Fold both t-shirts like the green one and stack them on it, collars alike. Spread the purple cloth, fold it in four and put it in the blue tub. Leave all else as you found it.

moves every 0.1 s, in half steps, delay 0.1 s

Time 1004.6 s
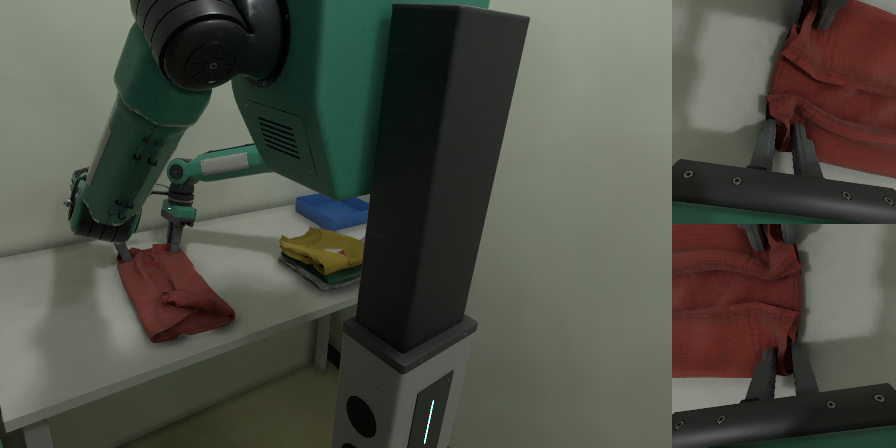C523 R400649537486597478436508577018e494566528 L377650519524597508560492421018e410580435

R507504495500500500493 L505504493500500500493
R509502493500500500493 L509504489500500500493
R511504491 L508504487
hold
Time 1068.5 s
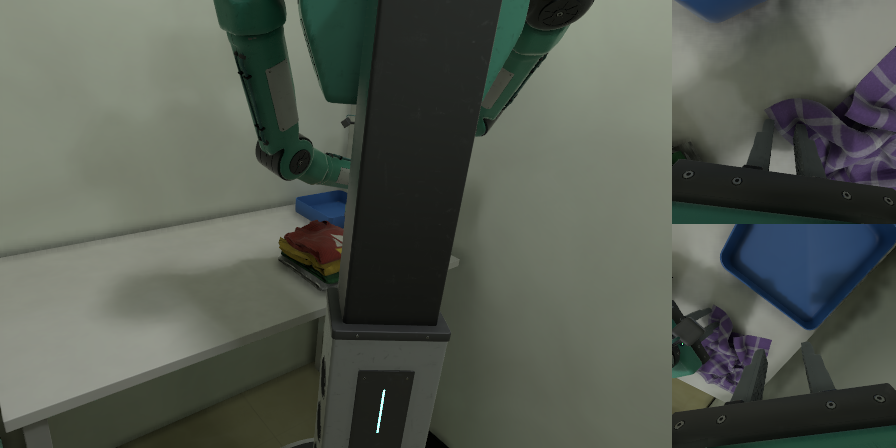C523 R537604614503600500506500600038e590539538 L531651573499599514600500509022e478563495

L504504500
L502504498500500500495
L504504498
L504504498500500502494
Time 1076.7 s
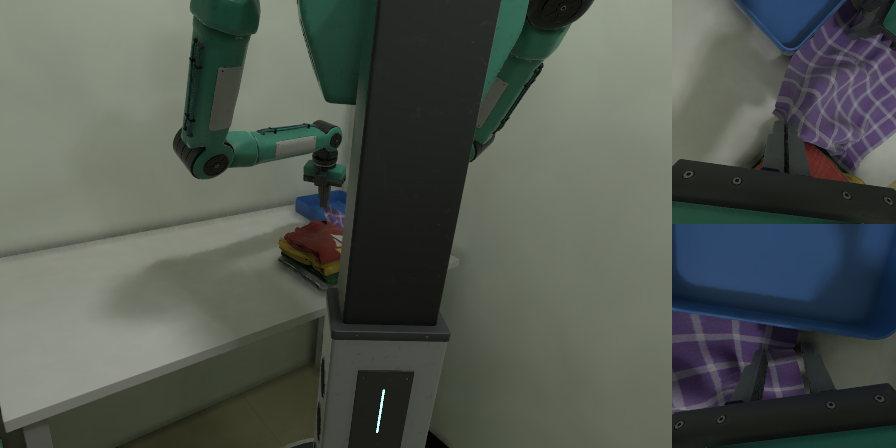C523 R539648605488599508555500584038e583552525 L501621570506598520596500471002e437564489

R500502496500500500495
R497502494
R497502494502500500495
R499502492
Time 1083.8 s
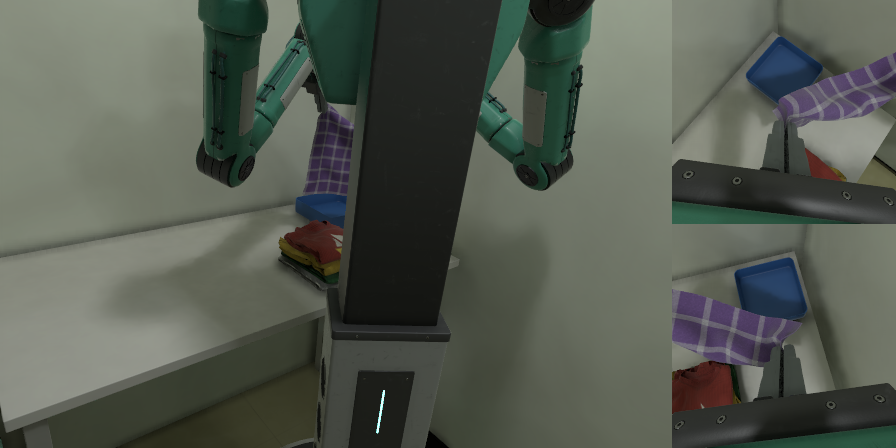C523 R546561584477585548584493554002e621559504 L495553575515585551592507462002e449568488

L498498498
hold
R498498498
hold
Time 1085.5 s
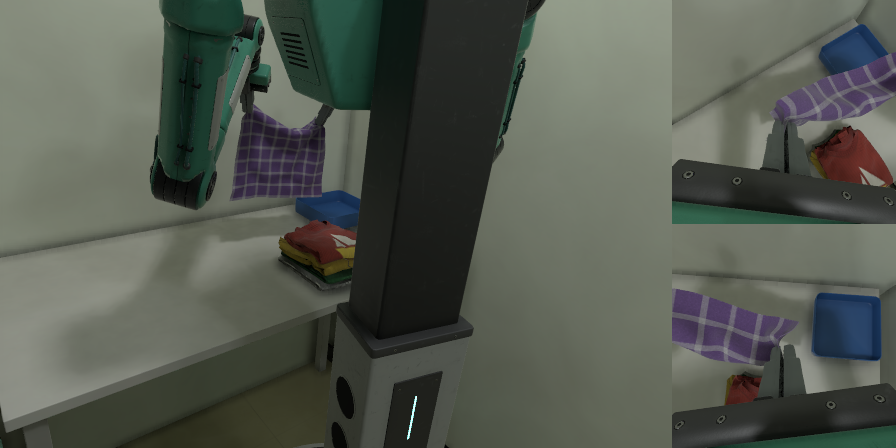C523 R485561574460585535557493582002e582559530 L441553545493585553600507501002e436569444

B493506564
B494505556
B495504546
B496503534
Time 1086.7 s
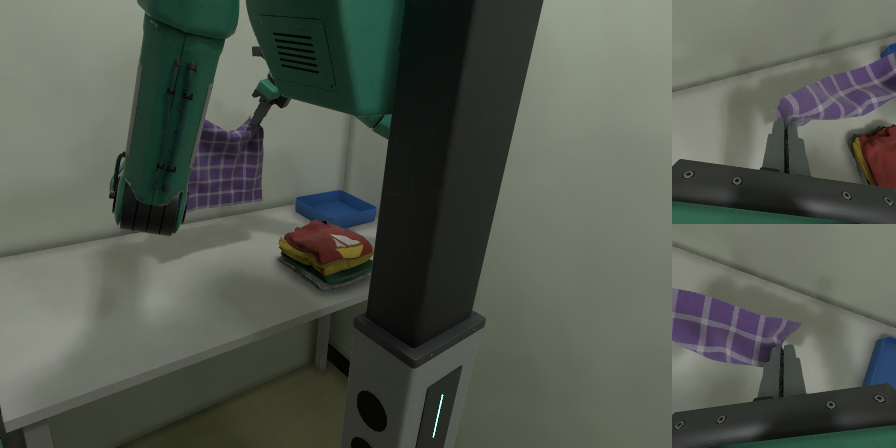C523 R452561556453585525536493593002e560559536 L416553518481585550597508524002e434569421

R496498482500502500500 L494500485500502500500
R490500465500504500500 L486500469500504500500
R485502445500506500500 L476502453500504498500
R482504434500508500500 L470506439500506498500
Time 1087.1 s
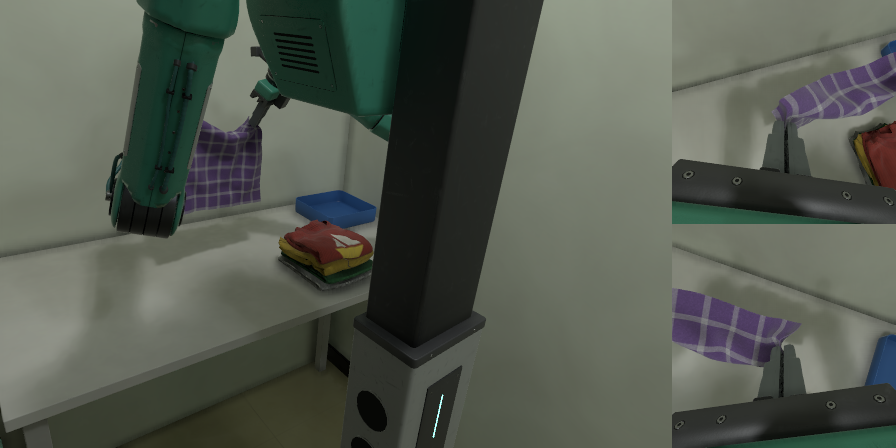C523 R451562553453585525537493593002e558560534 L415554515482585550597508523002e433569418

R481506426498510500500 L470508433500508498500
R484510421498510498500 L473510431500508498500
R488512423498510498500 L477514430498506500500
R493514426498510498500 L484516433498506500500
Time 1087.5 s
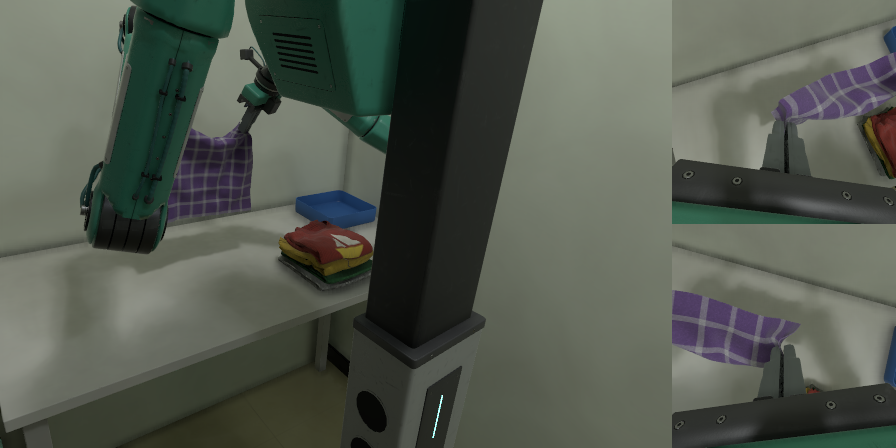C523 R447564535456585528544494589002e550566524 L408556500486585551598506517002e430570401

R501516429498510498500 L492518436498508498500
R506518433498512500500 L499518442498508498500
R515518440496512500500 L508518447498508498500
R523520443496510499500 L516520450498508498500
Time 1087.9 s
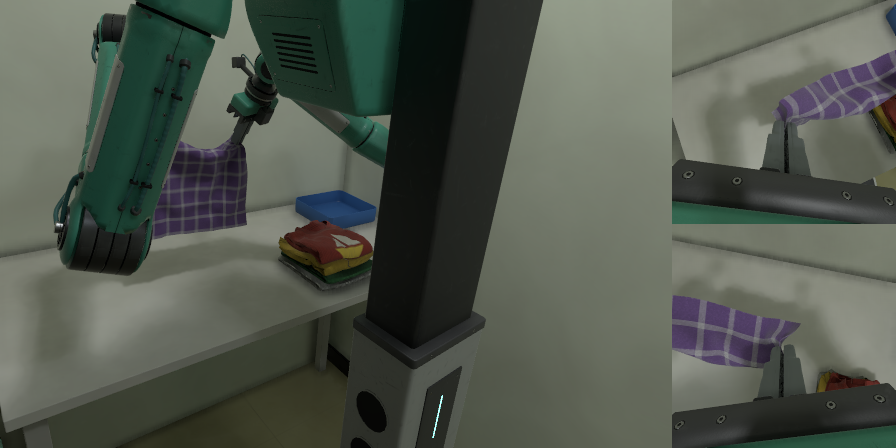C523 R447568521459586530552495585002e549570514 L406560486490586550599505511002e431570386

R531522444496510499500 L524524451496508499500e523498445
R539524441496512499500 L534524447496508497500e531498442
R545528438496512499500 L541526443496508497500e534494431
R548530434496512499500 L545530438496508497500e537490423
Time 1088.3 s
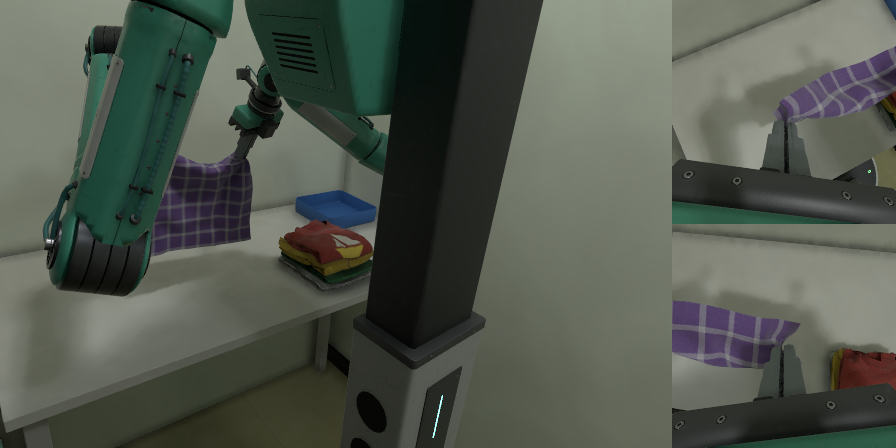C523 R452572510462587531558497582002e552572507 L411565477494587549600504506002e435569376

R550534431496512497500 L546534436496508497500e540484418
R548538436496512497500 L547538438496508497500e540480418
R543540442494512497500 L543542444494508499500e539476425
R540542449494510497500 L538544451494508499500e534476435
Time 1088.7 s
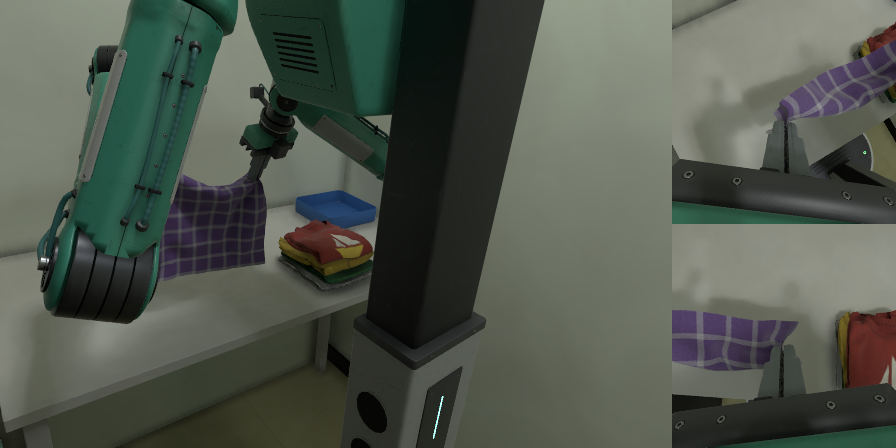C523 R463581494467589531566498575002e564575494 L422573462500589546600501499002e446564355

R531546460494510497500 L530546462492508499500e526480450
R523550473494510497500 L521550473492506499500
R511556489493510495500 L508558487492504499500
R502562500493508495500 L500566498490504499500
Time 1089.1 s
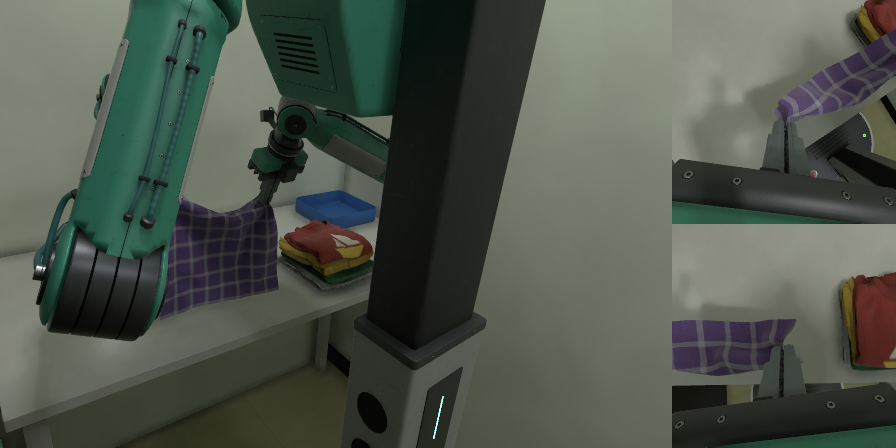C523 R469590487471591529571500571002e569575489 L427582455502591541600500494002e450561348

R495560509491506493500e498500500 L493564511488504501500
R490554515491506491500e487502508 L486556520488504501500
R477544529491506493500 L476546533488502501500
R471538540489504493500 L465540545488502501500
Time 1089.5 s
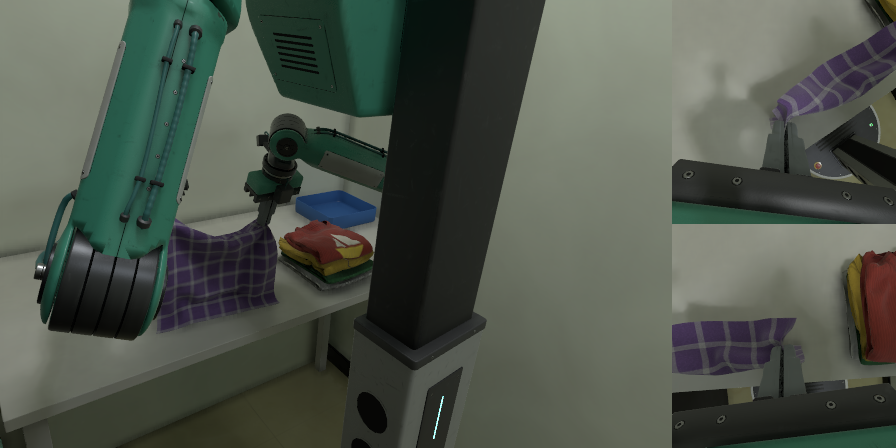C523 R467604489478594525575500566002e568575488 L424598457503594533600500491002e447564354

R467534546489504491500 L462538549488502501500
R467534544491504491500 L464538549488502501500e473522572
R469536540491504493500 L465540547488502501500
R472536538491502495500 L469540544488502503500
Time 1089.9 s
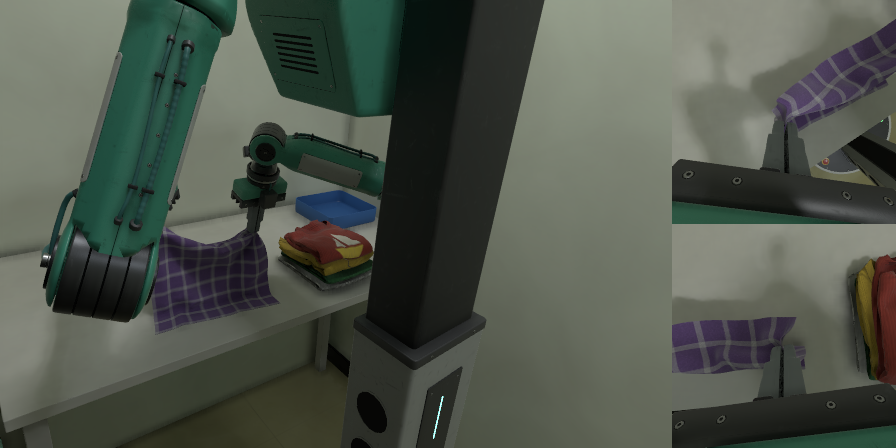C523 R460611498485597519577500564002e561575491 L416606466503597525599500490002e442568365

R474536537491502495500 L467540542488502503500
R473536540491504493500 L469542544490502501500
R472538538493504493500 L469544542490500501500
R472538536493502495500 L469544540490500503500
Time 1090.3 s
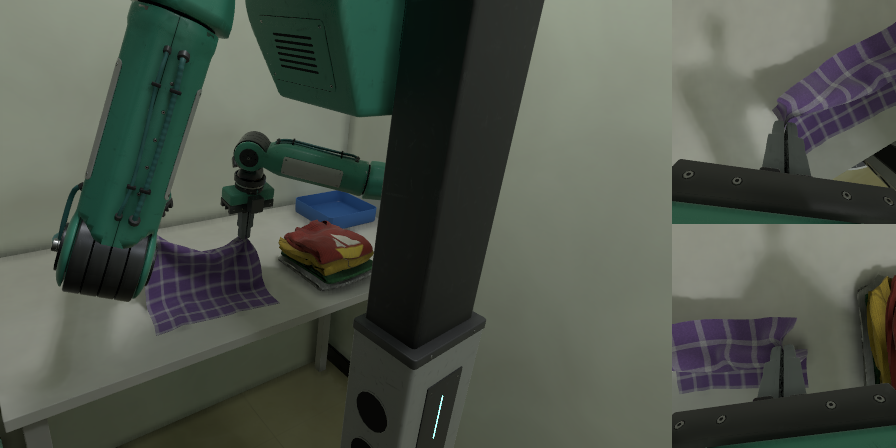C523 R454620506490599512578500563002e552575494 L409615476502599516599500488002e436570379

R474540535491500495500 L469544540490502503500
R476540535491500495500 L471546540490500501500
R476540533493500495500 L472548538490500501500
R476540533493500495500 L472550538492500503500
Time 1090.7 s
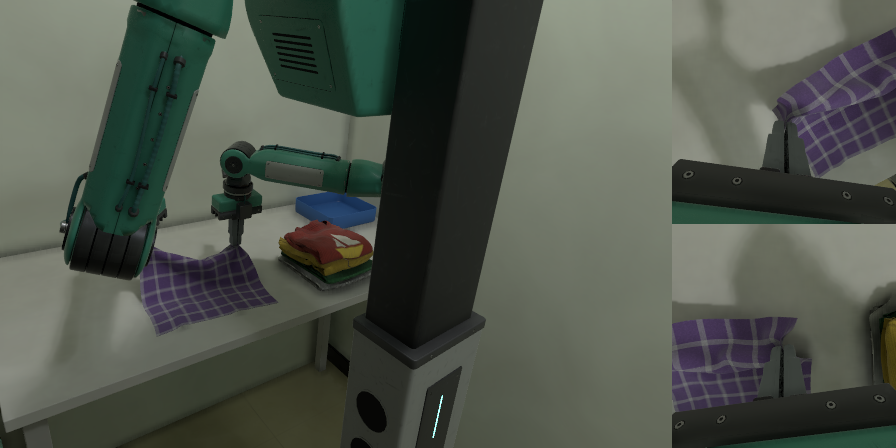C523 R446630515495600506578500562002e541573499 L401627486501600507599499489002e431570396

R477540529493500495500 L474546535492500503500
R481536527494502497500 L477542529492500501500
R486528520496500499500 L483534522494500501500
R492520513498500498500 L488524516
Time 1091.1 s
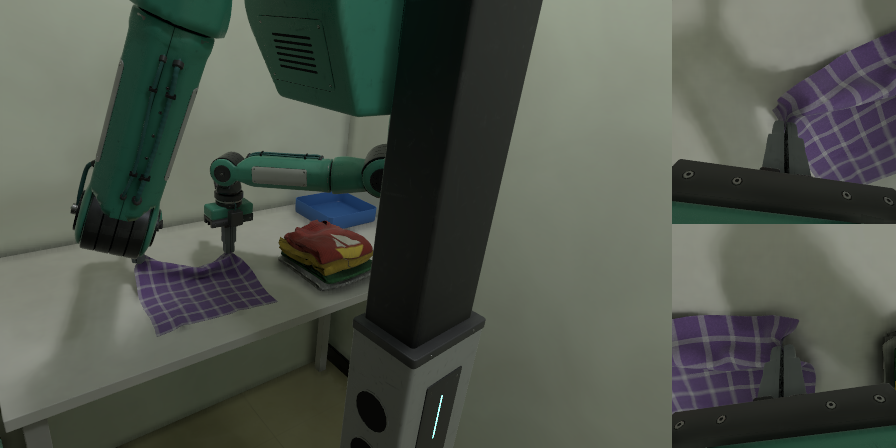C523 R442638521499600501579500562002e534571501 L396637492501600501599500488002e429569405

R499510506 L495512509
R500500502
hold
hold
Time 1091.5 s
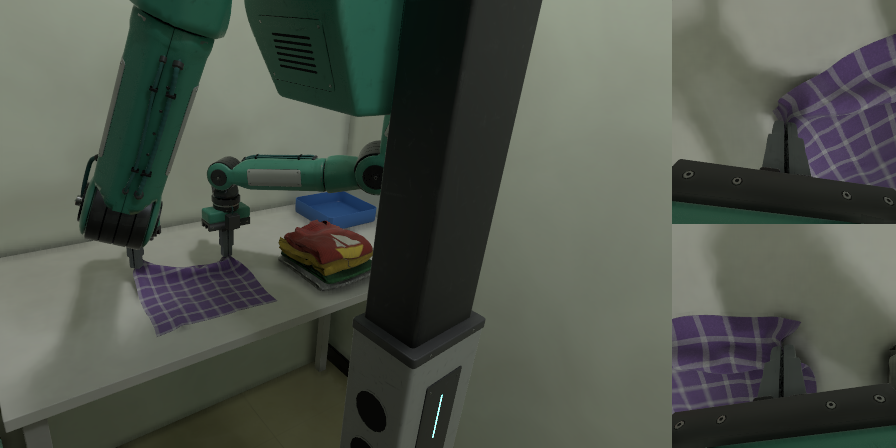C523 R440641523500600500579500562002e531570502 L394640495500600500599500488002e428569410

hold
hold
R502500502
R500500502 L504498500
hold
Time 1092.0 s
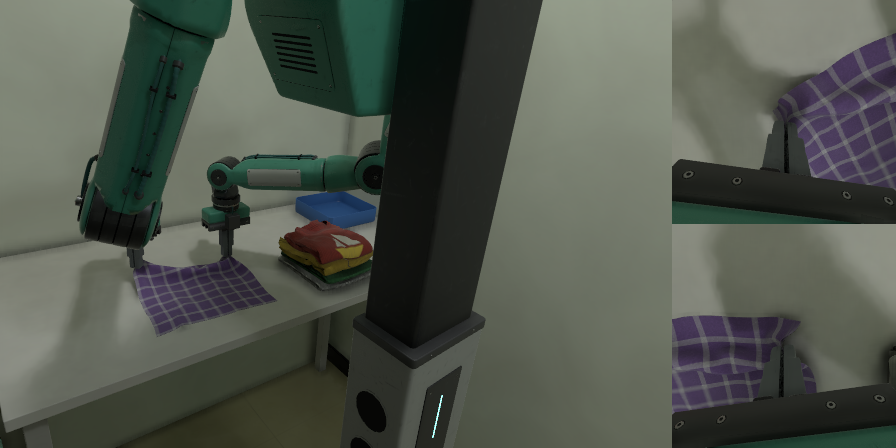C523 R440641523500600500579500562002e531570502 L394640495500600500599500488002e428569410

hold
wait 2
R502502502 L500502502
R500506504 L497506504
R497510506 L495510509498500502500
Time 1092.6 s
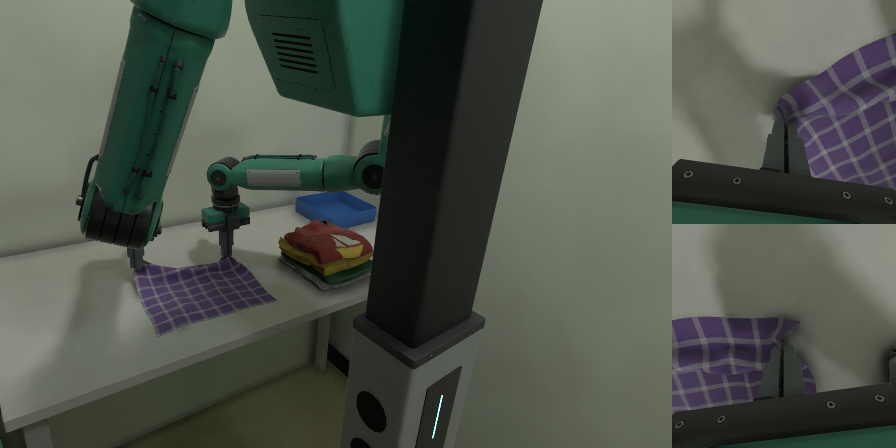C523 R440642524500600500579500562002e530569503 L393641495500600500599500488002e428568410

R495514507498500500500 L493514509
R495516509 L493518509
R495514511 L491520509500502500500
R495512509 L493518509
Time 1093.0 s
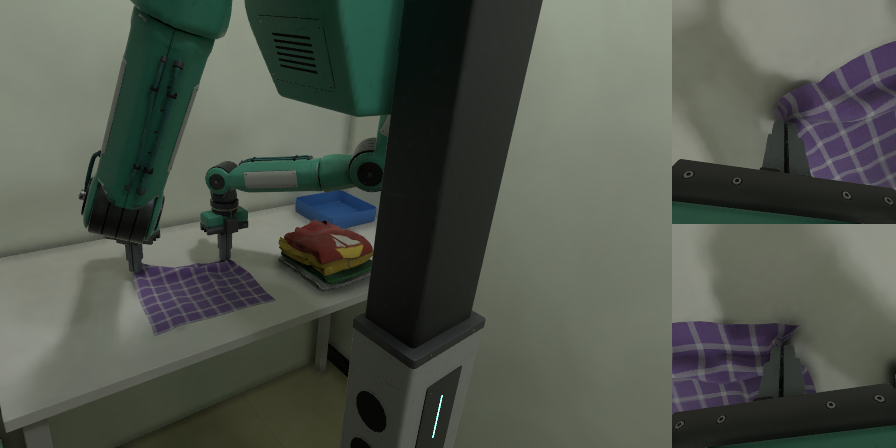C523 R439645525500600499578500562002e528569503 L392645497500600499599500488002e427568413

R497512508 L493516509
R499510506 L495512507
R501508506500500500510 L497508504500500500510
R505502505500500500508 L494504503500500500508
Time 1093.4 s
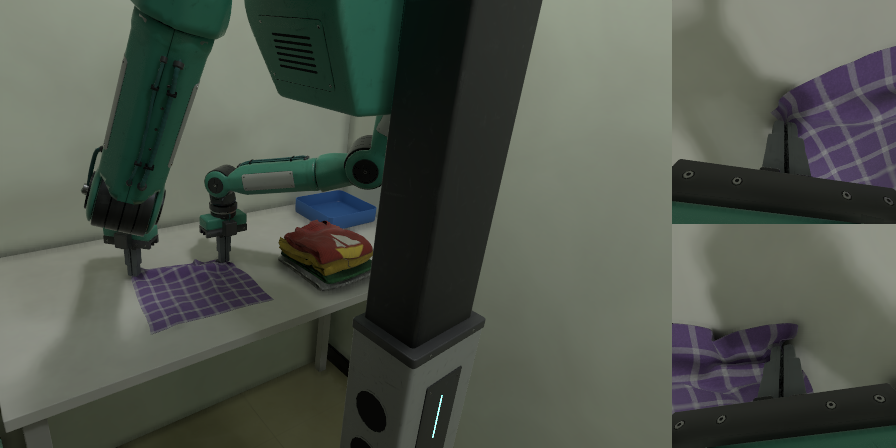C523 R438648527500600499578500562005e525567504 L390649499500600499599500488002e426567418

R507498505500500500513 L492500501500500500516
R511498505 L490496501
R511498507500500500510 L492496501500500502515
R511498507 L492498499
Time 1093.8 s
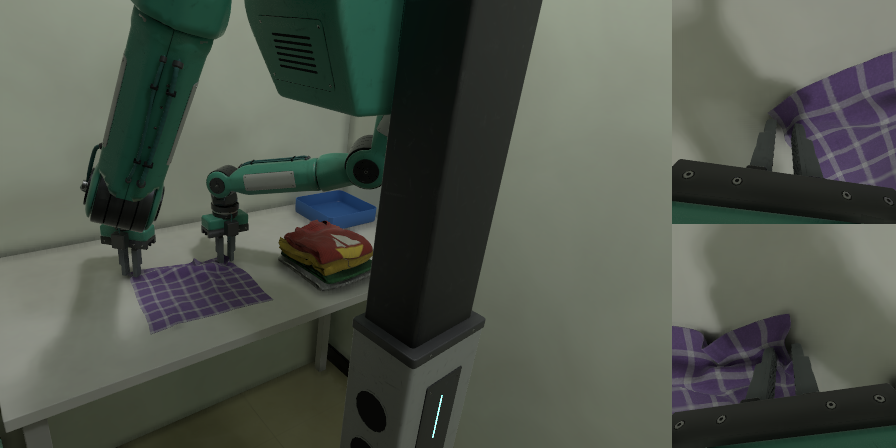C523 R439648528500600499578500562026e526568505 L388649500500600499599500488026e426566419

R511498505502500500509 L492498499500500500509
R511498505 L490496501
R509496505 L490496501
R511492509 L488494501
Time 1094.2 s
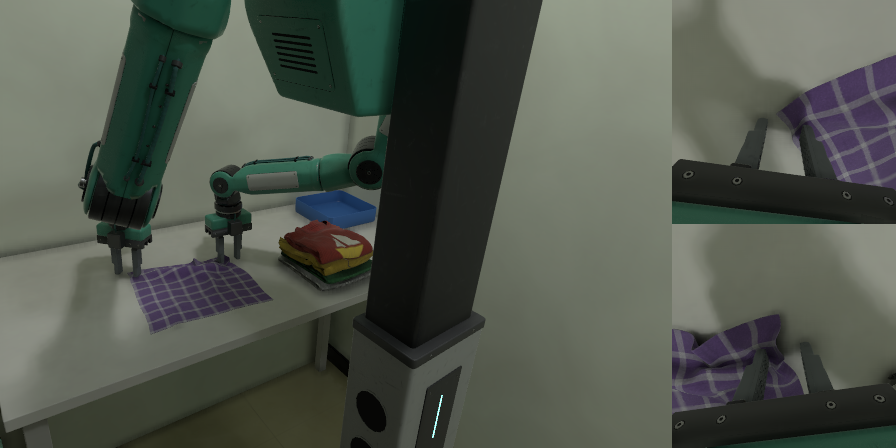C523 R441648530501600500578500562036e528568505 L386649500500600499599500488036e424565420

R514490512500496502500 L484488500
R512486515498492500500e511496521 L484482502500504500500
R508480515498488500503 L486480502500508500500
R502474516500480500500 L490476503502514500500
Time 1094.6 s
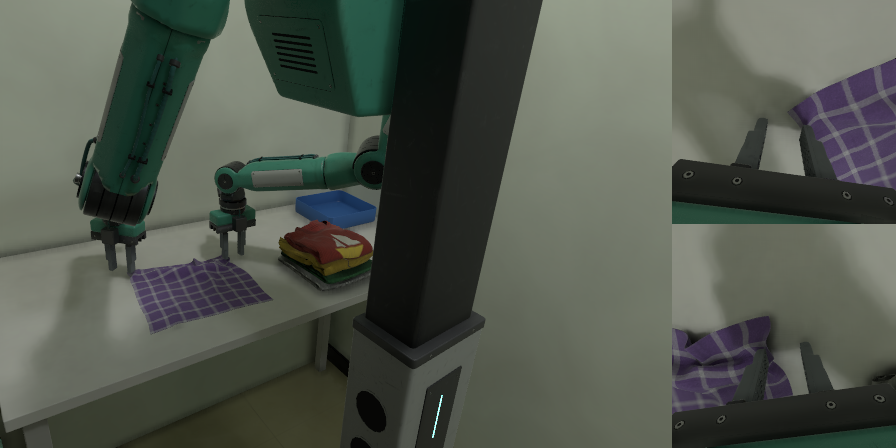C523 R443645533500600499575500566038e531568509 L382646500500600499599500485036e422564421

R500472514500472500500 L494472503504520500500
R496470513500466500500 L498472502504522500500
R494474513500464500500 L498474500504524500500
R493478511500466502500 L500478500504522500500
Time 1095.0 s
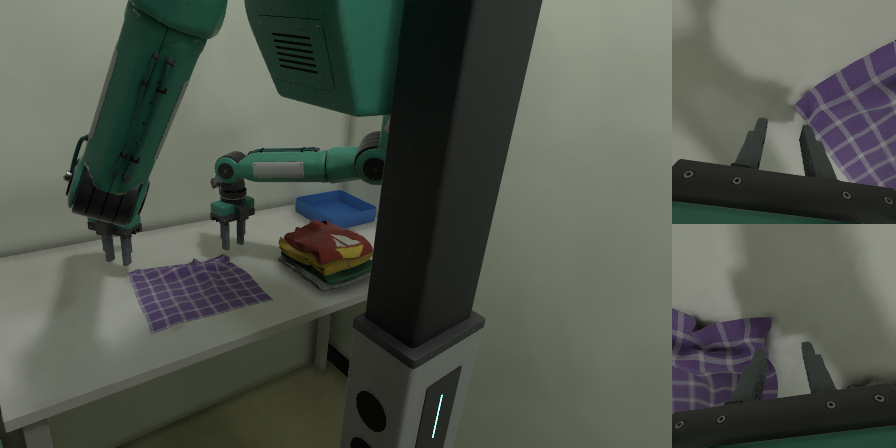C523 R442639536500600500557500582039e531566514 L380640501500600502595500469036e419563418

R493480511500468502500 L502480500504520498500
R493482507500468500500 L504482500502518498500
R493482507500468500500 L502482500502516500500
R493484507500468500500 L504484501502516500500
